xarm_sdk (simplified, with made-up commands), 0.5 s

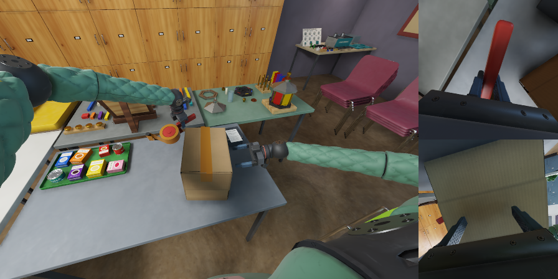R 590 -315 154, 27 94 -21, -96 28 -1, 100. L 916 -107 165, 23 -11 -97, -93 -31 -18, 22. Base. Camera 145 -31 750, 69 -22 -69, -31 -95 0
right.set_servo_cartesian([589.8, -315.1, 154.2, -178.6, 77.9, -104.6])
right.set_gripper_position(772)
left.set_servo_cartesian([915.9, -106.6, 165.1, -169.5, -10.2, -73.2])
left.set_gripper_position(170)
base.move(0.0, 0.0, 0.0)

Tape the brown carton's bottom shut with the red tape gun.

right.set_servo_cartesian([588.4, -315.2, 150.8, -179.5, 77.9, -105.6])
right.set_gripper_position(768)
left.set_servo_cartesian([898.1, -94.5, 54.9, -179.0, -0.6, -82.8])
left.set_gripper_position(0)
base.move(0.0, 0.1, 0.0)
